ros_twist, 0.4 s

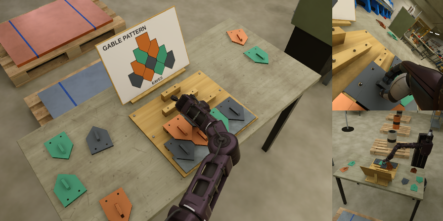R 300 -699 57, 2 -1 -100, -28 -96 0, 18, tips 12 23 104, 20 53 105, 5 55 105, -8 36 47, -18 35 43. Base. Camera -1 -63 1055, 35 -47 -81, -81 -58 -2

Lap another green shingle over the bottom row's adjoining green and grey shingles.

twist: {linear: {x: -0.001, y: -0.001, z: 0.086}, angular: {x: 0.00, y: 0.00, z: 0.00}}
gripper: {position: 0.025}
thumb: {thumb_x: 0.000, thumb_y: -0.007, thumb_z: 0.000}
index: {index_x: 0.000, index_y: 0.010, index_z: -0.001}
middle: {middle_x: 0.000, middle_y: 0.007, middle_z: -0.002}
ring: {ring_x: 0.000, ring_y: -0.003, ring_z: 0.015}
little: {little_x: 0.000, little_y: -0.004, little_z: 0.010}
cmd_vel: {linear: {x: 0.000, y: 0.000}, angular: {z: 0.000}}
